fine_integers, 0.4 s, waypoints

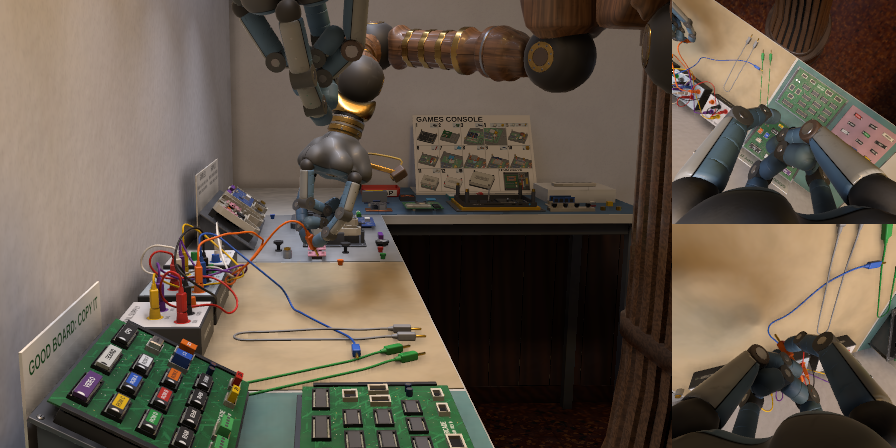R 538 -107 125, 29 22 -93, 74 57 37, 0, tips 0 21 150, 14 0 176, 0 -24 105, -13 0 175. L 543 365 363, -23 -30 -93, -95 26 15, 0, tips 0 -20 150, 20 0 179, 0 24 106, -20 0 179. Base. Camera 581 1174 383, -6 -98 -18, -100 6 0
53825,-10717,12477,12976,26283,4970,0,0,2058,15015,1397,41,17597,0,-2429,10487,-1262,33,17532,54290,36478,36329,17097,-21745,1341,0,0,-1991,15017,2006,-7,17888,0,2447,10636,-2013,-40,17917,0,0,0

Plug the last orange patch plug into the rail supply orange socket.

55998,-5605,12831,13702,23818,7373,0,0,2598,14391,420,103,16976,0,-2562,11180,-249,42,16921,54297,36457,36368,17101,-21750,1339,0,0,-2571,14059,2022,5,17842,0,2536,11364,-2034,-16,17863,13,-12,-1
